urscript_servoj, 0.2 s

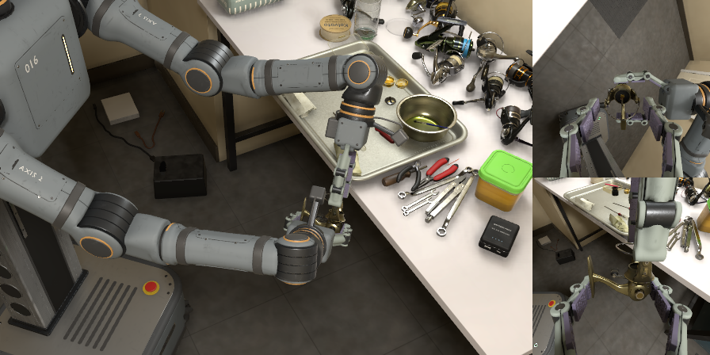R joints 49 -5 49 51 -92 100, 642 15 87, 0 82 -58, 100 -1 -1, 80. L joints 62 -4 47 34 -104 12, 664 51 144, -1 -56 -83, -1 -83 56, 68. Torso joints 602. Camera 792 -751 1037, -22 65 -73, 95 31 -1
servoj([0.8630, -0.0866, 0.8518, 0.8956, -1.6049, 1.7369]) # right
rq_move(62) # right
servoj([1.0792, -0.0678, 0.8169, 0.5855, -1.8142, 0.2149]) # left
rq_move(91) # left
set_torso([0.602])

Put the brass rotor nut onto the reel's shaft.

servoj([0.8611, -0.0866, 0.8564, 0.8957, -1.6059, 1.7381]) # right
rq_move(77) # right
servoj([0.9703, 0.0046, 1.1035, 0.6296, -1.8886, 0.3407]) # left
rq_move(106) # left
